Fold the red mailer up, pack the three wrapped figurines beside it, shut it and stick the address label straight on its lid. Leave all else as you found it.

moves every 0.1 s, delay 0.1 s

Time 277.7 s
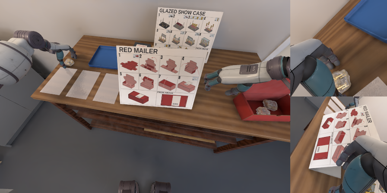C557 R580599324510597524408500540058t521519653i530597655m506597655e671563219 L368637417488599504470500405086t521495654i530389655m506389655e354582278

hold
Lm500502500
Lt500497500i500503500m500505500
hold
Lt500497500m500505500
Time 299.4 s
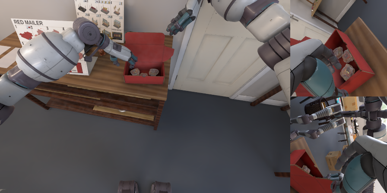C557 R535574398432573502495497400030t521532653i530583655m506583654e607551324 L473615382497593538400495503052t521478653i530405655m506406654e368588293

R490515498502500500500 L501517500t500496500i500506500m500505500
R487516499 L501518500t500496500i500505500m500505500
R485516500e495505501 L501518500t500500499i500502500m500501500
R485516501 L500517500t501493499i500505499m500502500
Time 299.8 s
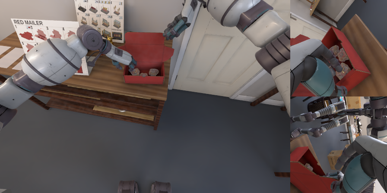C557 R530580397432573503495500400030t521532653i530583655m506583654e606555324 L473623382497593537400495503036t521471653i530414655m506415654e369591291

R487513501 L500515500t500498500i500501500
R491510500 L500512499t500497500i500503500
R494506500 L500508499t500493499i500505499m500503499
Lt500501500i500499500m499500500
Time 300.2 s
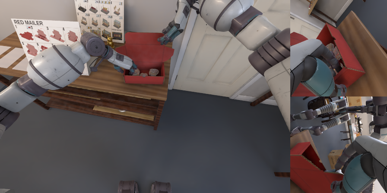C557 R525586397432573503495499400030t521532653i530583655m506583654e604557324 L473629382497593537400495503030t522467653i530417655m506416654e369593290

Lm500499500
R500500500
hold
Rt500502500i500498500m500498500 Lt500499500i500501500m500501500
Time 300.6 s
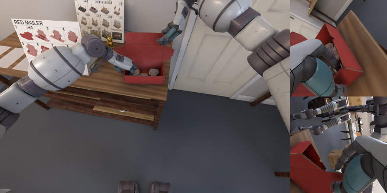C557 R524586397432573503495500400030t521532653i530583655m506583654e604557324 L473629382497593538400495503032t522468653i530416655m506415654e369593290

Rt500505500i500495500m500495500 Lt500496500i500505500m500504500
Ri500495500
Rt500504500i500494500m500495500 Lt500496500i500505500m500504500
Rt500503500i500494500m500495500 Lt500497500i500505500m500504500
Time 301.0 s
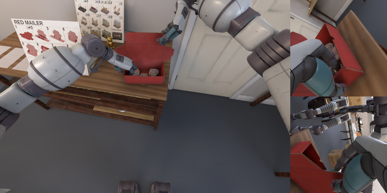C557 R524586397432573503495500400020t521537653i530578655m506578654e604557324 L473629382497593538400495503024t522464653i530421655m506419654e369593290

Rt500503500i500494500m500495500 Lt500497500i500505500m500504500
Rt500503500i500494500m500495500 Lt500497500i500505500m500504500
Rt500504500i500494500m500495500 Lt499497500i500505500m500504500
Rt500504500i500494500m500495500 Lt499496500i500505500m500504500
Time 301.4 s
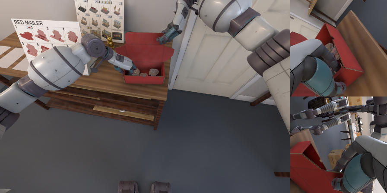C557 R524586397432573503495500400010t522541653i530571655m506572655e604557324 L473629382497593538400495503015t522461653i530427655m506424654e369593290

Rt500504500i500494500m500495500 Lt500501500i500505500m500504500
Rt500504500m500495500 Lt500502500i500505500m500504500
Rt500504500m500495500 Li500506500m500504500
Rt499500500i500497499m500499500 Lm500505500
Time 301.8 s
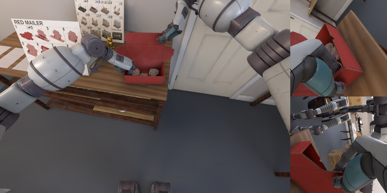C557 R524586397432573503495500400001t522544653i530566655m506566655e604557324 L473629382497593538400495503011t521462653i530432655m506429654e369593290

Rt501509497i500492497m500498498 Li500501499m500505500
Rt502518493i500486494m500495496 Lm500505500
Rt503525490i499482492m500493496 Lt500494499i499506498m500500499
Lt501484496i499512496m500502498
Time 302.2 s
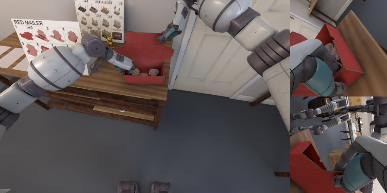C557 R524586397432573503495499400000t522546652i530564655m506565653e604557324 L473629382497593538400495503008t521462653i530433654m506433655e369593290

Lt502475492i499518493m500505496
Lt503475492i499518493m500506497
L500500500t503475491i499519492m501507497
hold
Lm501506497
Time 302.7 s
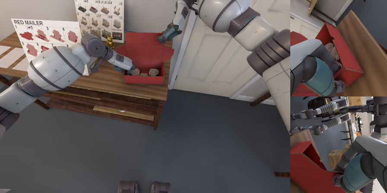C557 R524586397432573503495499400000t521547652i528564654m505565653e604557324 L473629382497593538400496503004t522459653i532436655m506434653e369593290

Li496518492
hold
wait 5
R501498500
hold
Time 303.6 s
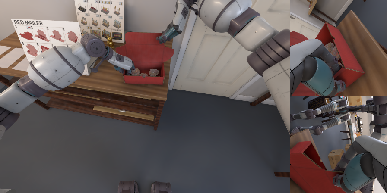C557 R524586397432573503495499400000t521547652i528564655m505565653e604557324 L473629382497593538400496503004t522459653i532436655m507434653e369593290

hold
hold
R500500499505500500500
R500500498511500499500
R501500495517500499500 Li496519492m500505498
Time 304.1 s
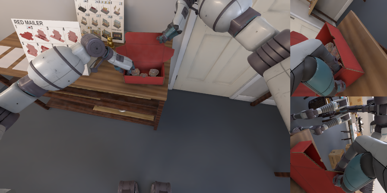C557 R525586397432573507495504400000t521547652i528564655m505564653e607557323 L473629382497593538400496503004t522459653i532436655m507434653e369593290

R501501493521500499500e533501482
R501502493523500500500e535500480
R500502493523500500500
R500503493523500499500t502524491i501481492m501497499
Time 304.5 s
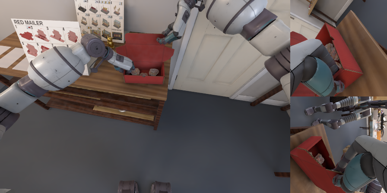C556 R524587396433569529495534406000t522546653i528565655m506563653e621558315 L473629382497593537400496503004t519459653i525436655m506434653e369593290

R500504493523500499500
R501505493523500499500
R503507493523500499500t497526490m499500500
R503507494524500499500e527505475
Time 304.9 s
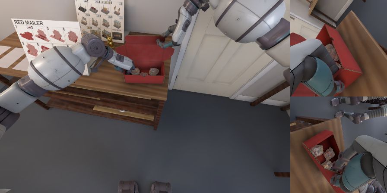C556 R524587393434556550496564423000t526544653i538563655m506561652e632562306 L473629382497593537400496503004t519459653i525435655m506434653e369593290

R503507494524500498500
R502508493524500498500m501497498
R502508494524500498500
R502508495524500498500 Lt507476492i503520491
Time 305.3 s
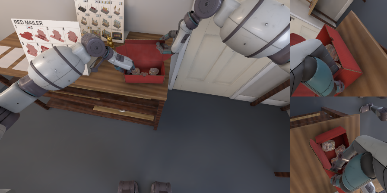C557 R524590391435537566497586449000t526544653i538563655m506560652e641565295 L474629382497593537400496503004t519459653i525435655m506434654e369593290

R502509495524500498500
R503510496524500498500
R504509497525501498500 Lt499475491i491518492m500503498
R503510498525501499500t497527489i490481491m500499499
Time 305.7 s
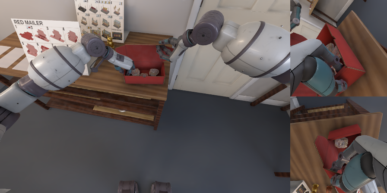C557 R524593389435514574499598480000t526544654i538564655m506560651e646571286 L474629382497592538400496502004t526460653i539437655m506435653e369593290

R502510498525501499500
R502512499524501498500 Li498521491m500505498
R502512500524501498500
R502512502524501498500i490480491m500499500
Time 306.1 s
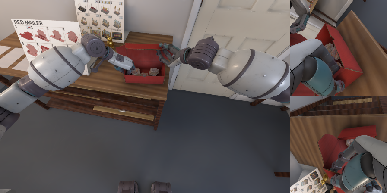C557 R524596389435489575500599514000t526544653i538563655m506560651e648582277 L473629382497593538400496503004t519458652i526435655m506433654e369593290

R502512503524501499500
R502513503524501499500
R501513503524501499500
R501511503520501499500t501526490i496480491m500498499
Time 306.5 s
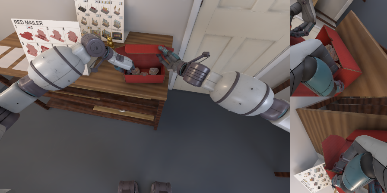C557 R524599389434466567502588547000t523545653i533564655m506561652e643599267 L473629382497593537400496503004t519459652i525435655m506434654e369593290

R502509503514501499500 Lt507476492i503522490
R502506502507501500500
R501505501i500483492
R501504501501501500500 Lt502476492i496520491
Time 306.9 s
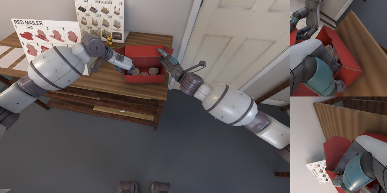C556 R524601390434455560502579561000t521545653i528563655m506561652e639608263 L473629382497593538400496503004t524459653i534435655m506435653e369593290

hold
hold
R502501500495501500500
R502498499490501501500
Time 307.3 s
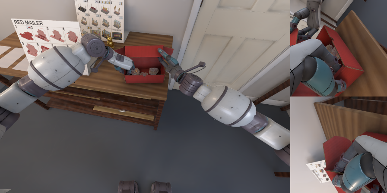C556 R524601390434455561503579561000t522545653i531563655m506561652e639607263 L473629382497593538400496502004t524459653i534435655m506435653e369593290

R501495498483501501500
R501493497478501501500
R502491496475500500500e517449525 Lt500476491i494521490m500503499
R502491496474500500500
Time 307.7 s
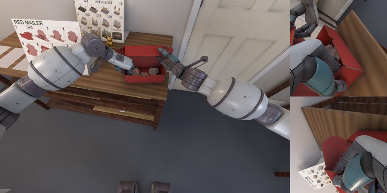C557 R524599388436471571501592538000t522545653i531564655m506562652e646589273 L473629382497593538400496502004t524459653i534435655m506435653e369593290

R501490496473500501500t504526490i498481492m501496498
R502490496473500501500
R502489497474500500500
R501488498475500500500i491479490
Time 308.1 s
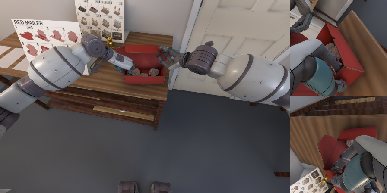C557 R524596386436499577499600500000t525545653i538562655m507562652e649573282 L474629382497592538400496502004t524460653i536436655m506434654e369593290

R500490498480499500500
R500493498487499500500
R500497499493499500500i498483492
hold
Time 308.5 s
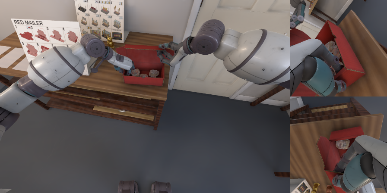C557 R524593385436518574498597475000t521545653i529563655m507563653e647567286 L473629382497592538400496503004t524460653i536437655m506434654e369593290

Rt505526490i500484493m500495497 Li492520490
hold
hold
hold
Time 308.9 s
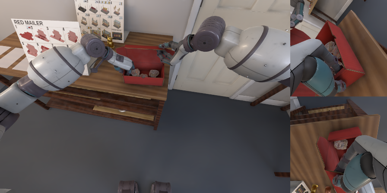C557 R524593385435519574499597474000t521546653i527563655m507563652e647566287 L473629382497592538400496503004t522460653i533436655m506434654e369593290

R500500501
R500501501
hold
hold
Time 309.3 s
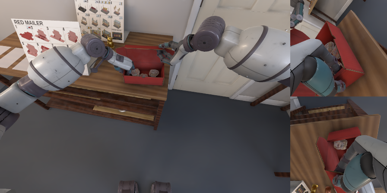C557 R524593385435519574499597474000t521546653i527563655m507563652e647566287 L473629382497593538400495503004t522460653i532436655m506434654e369593290

hold
Rt503513496i501492497m500497499 Lt501487497i498511496m500502499
Rt500501500i500499500m500499500 Lt499500500i500501500m500501500
Rt500499500i500501500m500501500 Lt500501500i500499500m500499500
hold
Rt500500499i500501499m500502499 Lt500500499i500499500m500498500
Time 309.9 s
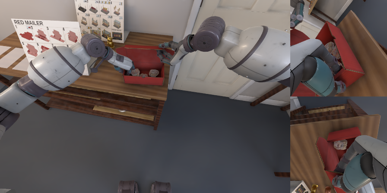C556 R524593385435519574499597474001t521543654i527565655m507563652e647567287 L473629382497593538400495503008t522462653i532435655m505433654e369593290

Ri500501500m500502500 Li500499500m500498500
Rt500496499i499507500m500506500 Lt500504500i500495500m500495500
Rt500492500i500513501m500511502 Lt500508500i499492498m500489500
Rt501488500i501515501m499514502 Lt500510500i498481498m500486500
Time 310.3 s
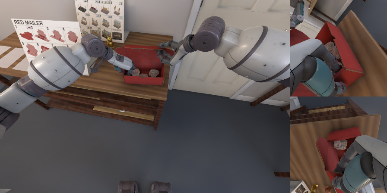C557 R524594385435519574499597474007t521540653i527568655m507567652e647567287 L473629382497593538400495503013t522464653i532432655m505430654e369593290

Rt501489500i502512500m499513502 Lt500506500i498485500
Rt500495500 Lt500501500i499491501
Rt500500501i501503499 Lt500498500
Rt500503501i501501500m500502500 Lt500497500
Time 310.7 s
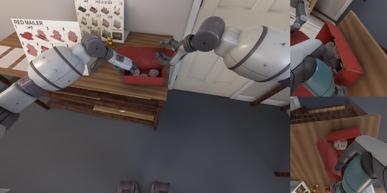C557 R524594385435519574499597474032t521530653i529582655m506582654e647567287 L473629382497593538400495503034t522471653i530416654m505417654e369593290

Rt500503500 Lt500497500
hold
R501499499 L500499500
R504499495 L500495499
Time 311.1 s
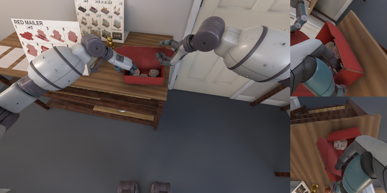C557 R524593385435519574499597474030t521533653i530583655m506583654e647566286 L473629382497593538400495503031t522468653i530417654m505417654e369593290

R508497490 L500489498
R513496485 L500482497
R518495481 L499476495
R520494483496501500500 L497473496500504500500e494486504
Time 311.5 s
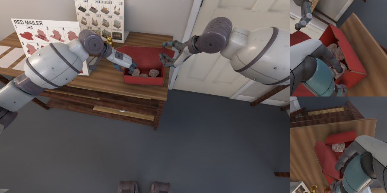C557 R529592379435519574499597474030t521533653i530583655m506583654e653564280 L473622381497593538400495503031t522468653i530417654m505417654e368590291

R521493490490501499500 L493472498500509500500
R520492500483502499500 L487474502500515500500i499500500
R520491509477503499500 L483477505500521499500
R520490515473503499500 L480478506500526499500
